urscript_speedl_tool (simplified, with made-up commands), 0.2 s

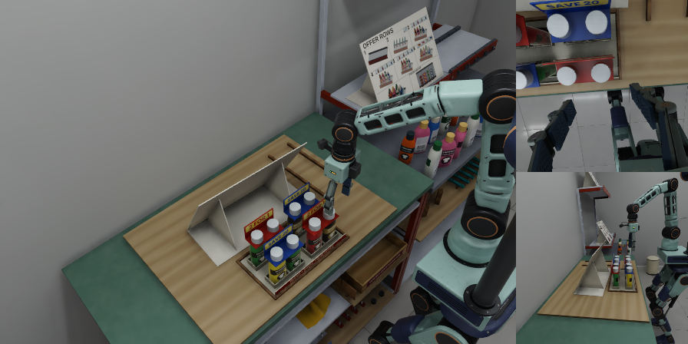R 180 1009 896, -1 100 0, 62 1 78, 86. Base. Camera 1239, -4 70 71, 100 6 0

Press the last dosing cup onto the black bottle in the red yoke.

speedl(in_tool([-0.064, -0.013, -0.114, 0.00, -0.03, 0.00]), a=5)
rq_move(70)
set_base([0.000, 0.000, 0.00])
